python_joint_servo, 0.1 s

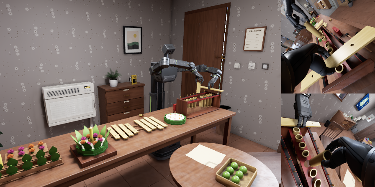R joints 115 18 -107 97 82 -54 55, 537 50 1104, 0 0 -100, 86 50 0, 30, tips 12 18 105, 20 60 105, 5 61 105, -8 36 46, -19 35 42. L joints 89 56 -91 79 125 -74 -72, 537 265 1014, 0 0 -100, -1 100 0, 35, tips 12 -15 104, 20 -63 106, 5 -63 105, -8 -36 47, -19 -35 43. Torso joints 749. Base. Camera 1765 -1537 1488, -80 54 -25, 56 83 -1
right.servo_j([2.006, 0.315, -1.872, 1.692, 1.439, -0.944, 0.967])
right.gripper.move(0.030)
right.move_thumb(0.012, 0.018, 0.105)
right.move_index(0.020, 0.060, 0.105)
right.move_middle(0.005, 0.061, 0.105)
right.move_ring(-0.008, 0.036, 0.046)
right.move_little(-0.019, 0.035, 0.042)
left.servo_j([1.548, 0.978, -1.586, 1.382, 2.174, -1.293, -1.262])
left.gripper.move(0.035)
left.move_thumb(0.012, -0.015, 0.104)
left.move_index(0.020, -0.063, 0.106)
left.move_middle(0.005, -0.063, 0.105)
left.move_ring(-0.008, -0.036, 0.047)
left.move_little(-0.019, -0.035, 0.043)
torso.move(0.749)
base.move(0.000, 0.000, 0.000)

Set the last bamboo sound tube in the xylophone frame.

right.servo_j([1.948, 0.307, -1.908, 1.713, 1.333, -0.898, 1.043])
right.gripper.move(0.015)
right.move_thumb(0.012, 0.033, 0.102)
right.move_index(0.019, 0.054, 0.104)
right.move_middle(0.005, 0.052, 0.103)
right.move_ring(-0.008, 0.036, 0.047)
right.move_little(-0.018, 0.035, 0.042)
left.servo_j([1.548, 0.977, -1.586, 1.381, 2.174, -1.293, -1.261])
left.gripper.move(0.020)
left.move_thumb(0.014, -0.030, 0.101)
left.move_index(0.019, -0.055, 0.104)
left.move_middle(0.005, -0.055, 0.103)
left.move_little(-0.018, -0.035, 0.042)
